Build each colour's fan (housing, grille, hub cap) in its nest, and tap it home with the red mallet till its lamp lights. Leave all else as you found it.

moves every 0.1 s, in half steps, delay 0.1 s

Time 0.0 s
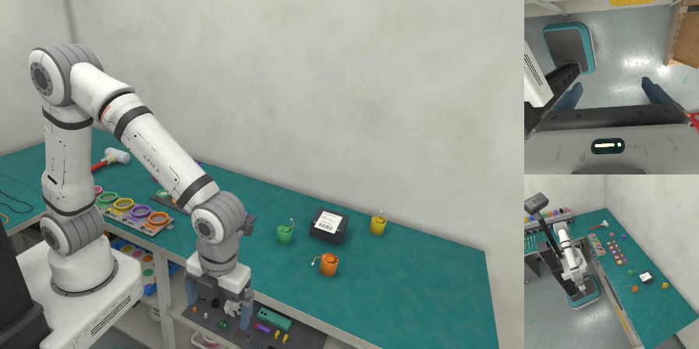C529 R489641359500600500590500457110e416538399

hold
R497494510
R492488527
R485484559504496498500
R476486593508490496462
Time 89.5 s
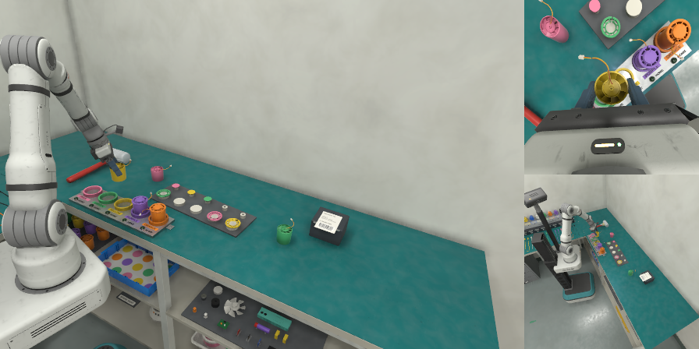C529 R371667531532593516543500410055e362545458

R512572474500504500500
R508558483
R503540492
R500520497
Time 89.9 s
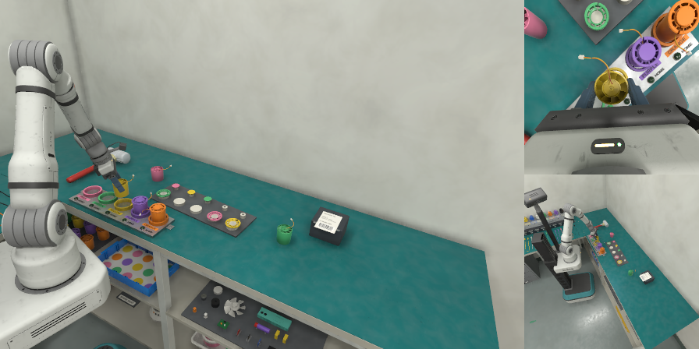C529 R374679527532594514541500409055e362548464

hold
R500500500
hold
hold
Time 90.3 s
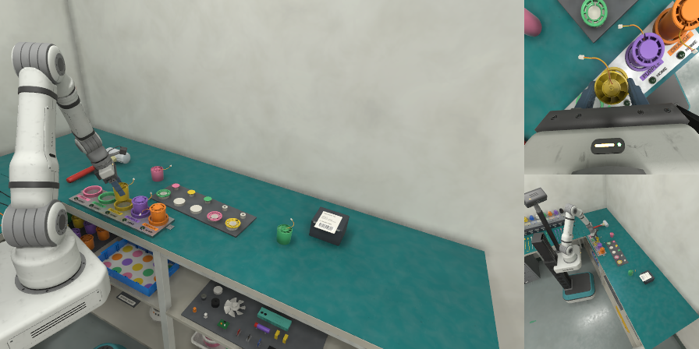C529 R374682526532594514541500409055e362550466

R503514500
R505528496
R505536496
R502534497
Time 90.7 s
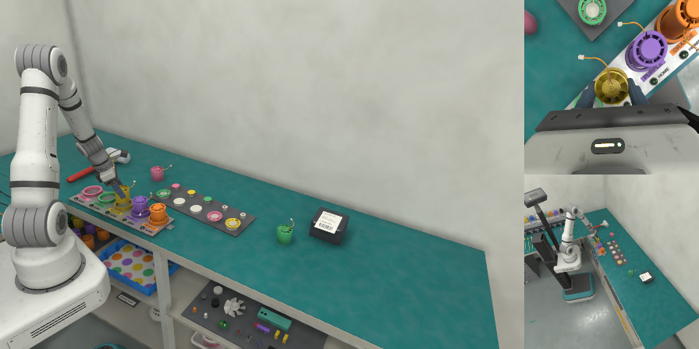C529 R374687526532594514541500409055e362552469

R501532498
R500526500
R500516500
hold
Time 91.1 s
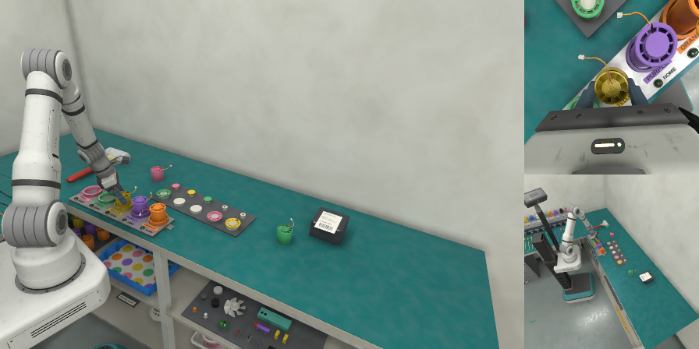C529 R375691526532593514541500409055e361554473

hold
R500502500
R500502500500500500517
R500500500
hold
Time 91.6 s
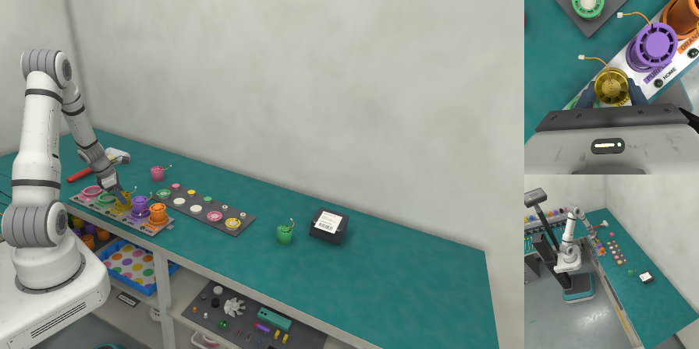C529 R374692526532594514541500409055e361554473

hold
hold
hold
hold
hold
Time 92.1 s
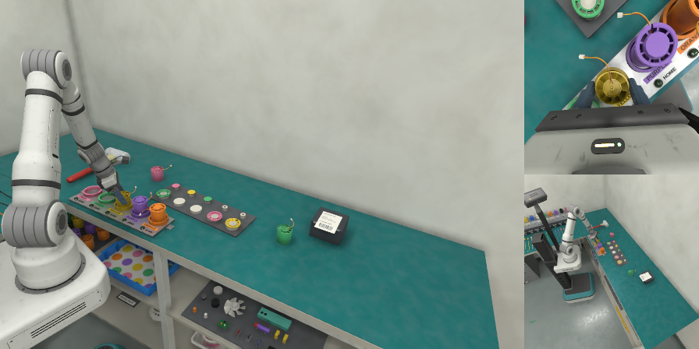C529 R374692526532594514541500409069e361554473

hold
hold
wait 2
R500484500
R500466500
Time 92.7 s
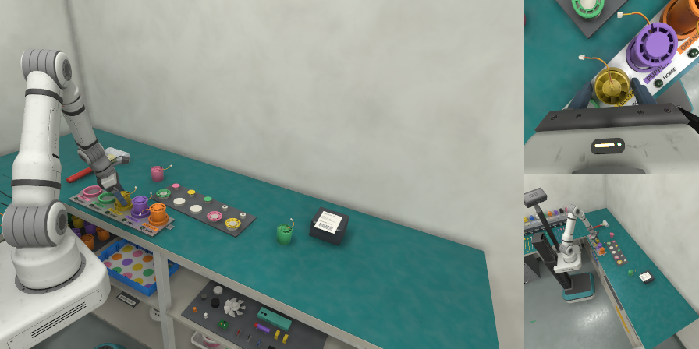C529 R375691526532594514541500409072e361554473

R501446498
R508434496
R531440493498500503500
R561452486498500506503
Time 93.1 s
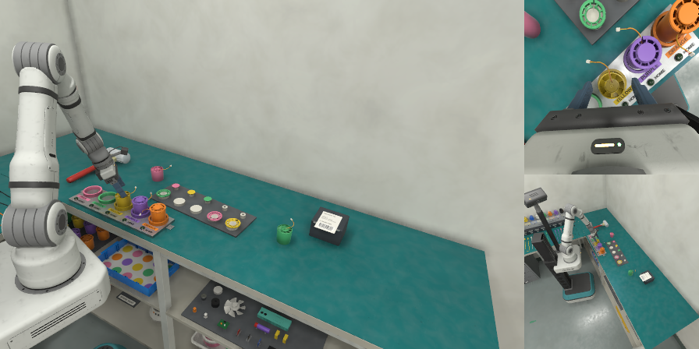C529 R376680526532594514541500409072e363549465

R592470483495500509500
R611480477495498509500
R622490476495498509500
R625496475494498511500
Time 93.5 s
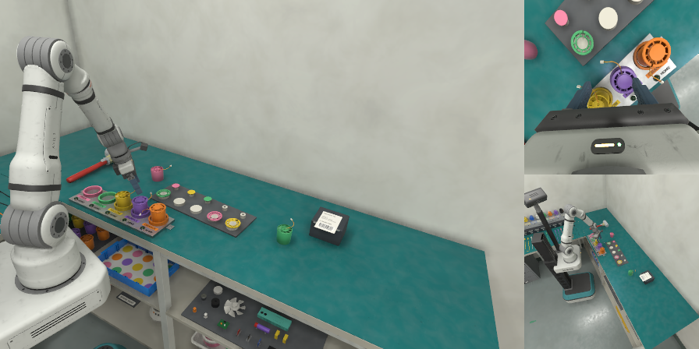C529 R395674522526596512542500409075e372545457

R625502475494498511500
R624506474495498509500
R624510474495496509500
R624512474494496508500
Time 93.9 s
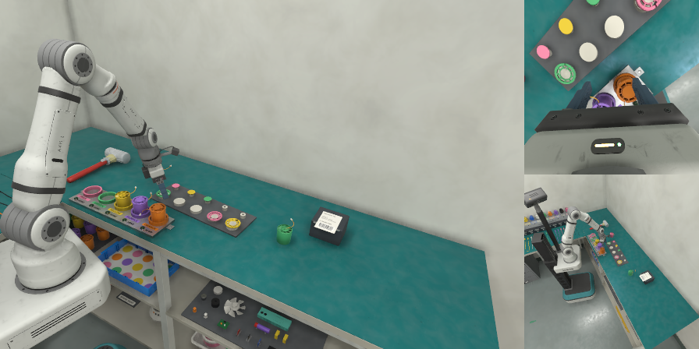C529 R421675517518598509543501410075e385545456

R625514475493498509500
R624516477494498511500
R622518476495498509500
R622522476494496508500
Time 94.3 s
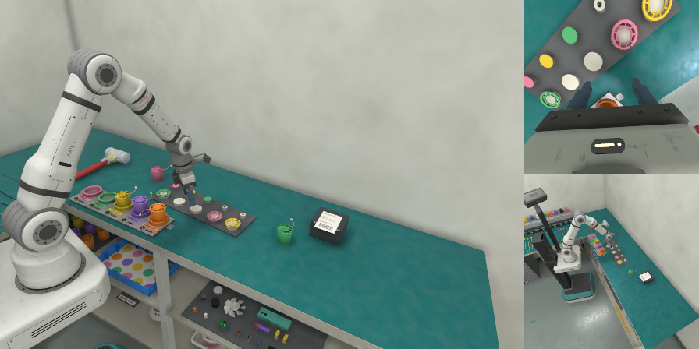C529 R447678511510599506544500410075e400550457

R622524476494496508500
R620528476495498509500
R611532477495498509500
R597534479495498506500
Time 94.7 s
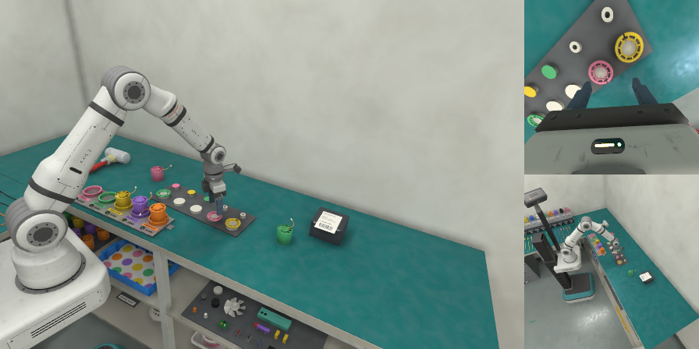C529 R472683506503600502546500411075e417559459

R569532485496500505500
R542528492
R518516496500500500500
R506506499
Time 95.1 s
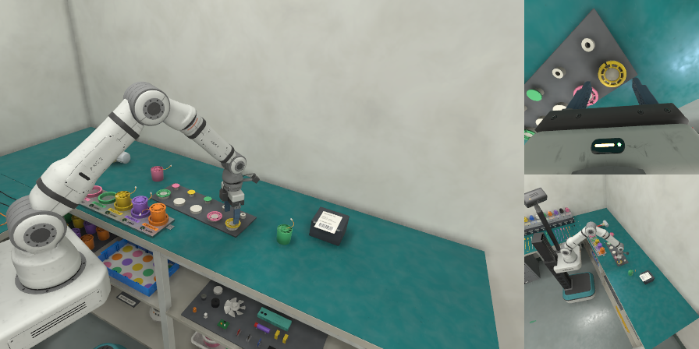C529 R485690504499600500546500411075e429569460

hold
hold
hold
R502514501
R503530502
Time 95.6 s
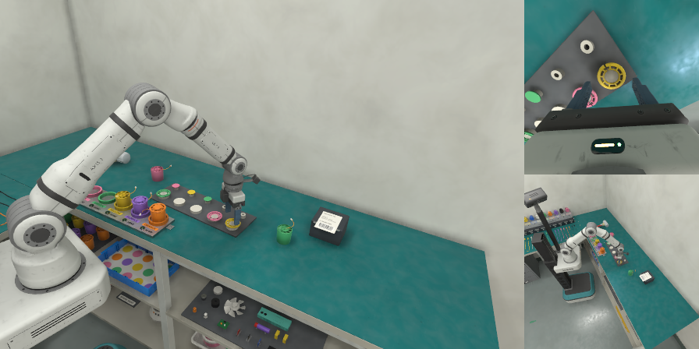C529 R485691504500600500547500412075e430570461

R503536502
R502530501
R500516500
R500506500
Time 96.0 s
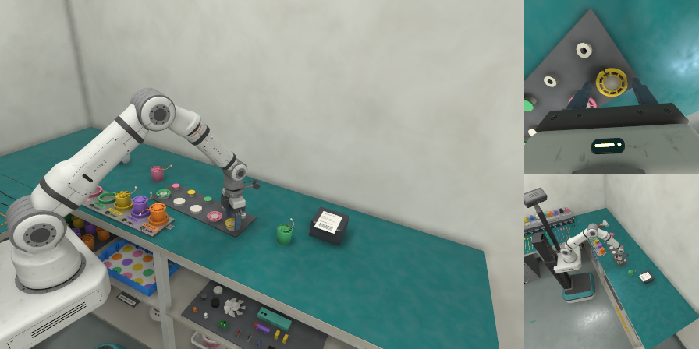C529 R485697504500600500547500412075e432573462

hold
R498500499500498500460
R500500500500498500460
R500498500500500500460
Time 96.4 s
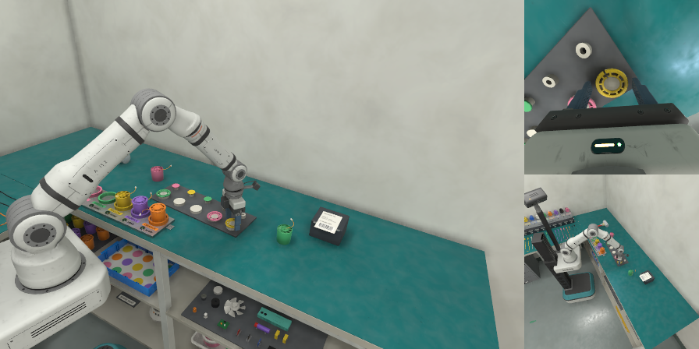C529 R485697504500600500547500412069e432574462

R500498500500500500460
R500500500500500500460
R500500500500500500490
R500500500500500500490
R498500499500500500490
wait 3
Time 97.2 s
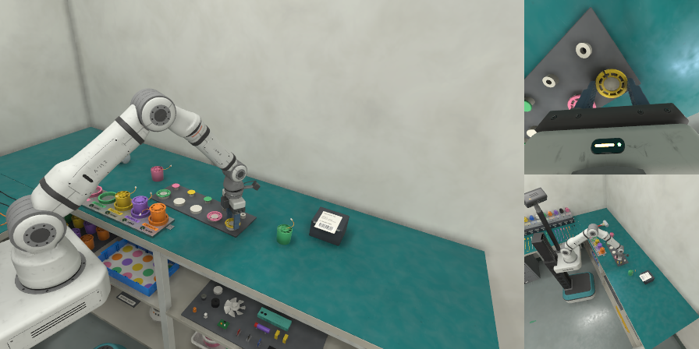C529 R485697504500600500547500412056e432574462

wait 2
R500482500
R497466500
R483456502500502500500
R462458506500504500500
R431462515498506499500
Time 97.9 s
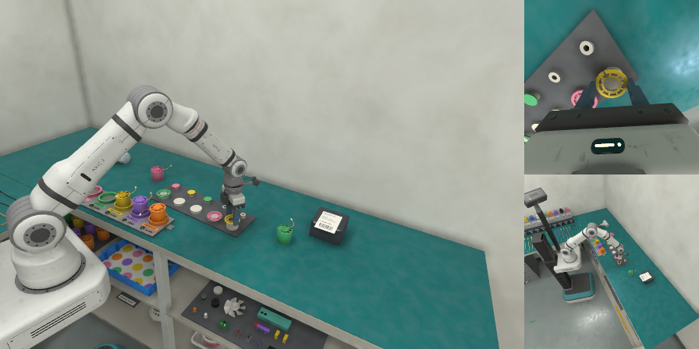C529 R483691504500600500546500411056e428568461

R403466518498508499500
R382470522500510500500
R373472523502512501500
R370478524500512503500
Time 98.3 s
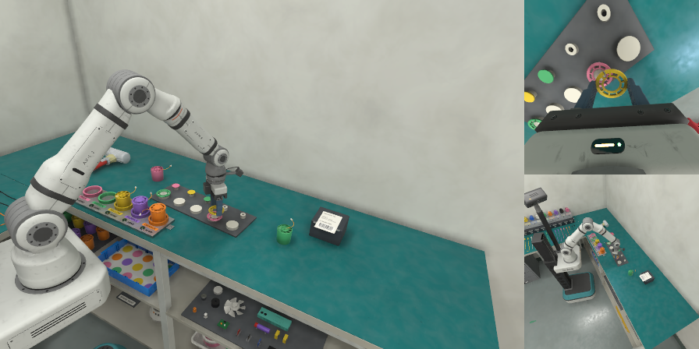C529 R466685508501600500542499409056e418561461

R369480522499512502500
R369484525500512500500
R369484525500512500500
R369488525500512503500
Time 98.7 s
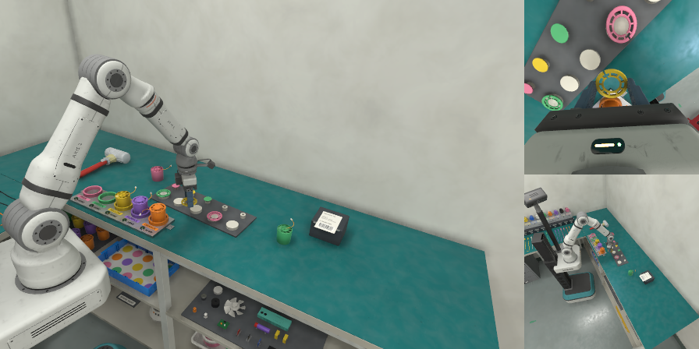C529 R439680513501600500534499406056e402553461

R369490525500512503500
R368492524502512501500
R368492524500512500500
R369496525499512502500
